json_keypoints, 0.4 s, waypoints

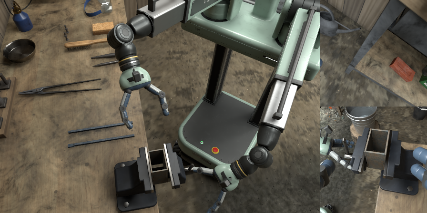R 702 -66 1145, 43 67 -61, 84 -54 0, 96, tips 0 -57 145, 12 56 147, -12 56 147. L 711 146 866, 67 -48 -57, -33 -88 35, 126, tips 0 91 137, 12 -74 147, -12 -74 147. Camera 1027 217 1777, -48 -35 -80, -57 82 -1
{"right": {"points": [651.3, -146.5, 1217.9, 653.4, -34.9, 1145.1, 751.4, -97.1, 1145.0], "thumb": [0.0, -57.4, 145.4], "index": [11.5, 55.9, 146.7], "middle": [-11.5, 55.7, 146.7]}, "left": {"points": [630.7, 203.0, 934.9, 686.6, 81.5, 891.8, 734.6, 209.7, 840.6], "thumb": [0.0, 91.3, 136.6], "index": [11.5, -74.1, 146.5], "middle": [-11.5, -74.1, 146.5]}}

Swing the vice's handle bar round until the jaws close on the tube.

{"right": {"points": [652.4, -145.1, 1217.5, 654.3, -33.5, 1144.6, 752.5, -95.8, 1144.5], "thumb": [0.0, -57.7, 145.4], "index": [11.5, 56.2, 146.7], "middle": [-11.5, 55.6, 146.8]}, "left": {"points": [675.6, 248.6, 1007.1, 733.0, 128.4, 963.4, 779.4, 256.2, 913.1], "thumb": [0.0, 67.4, 148.4]}}
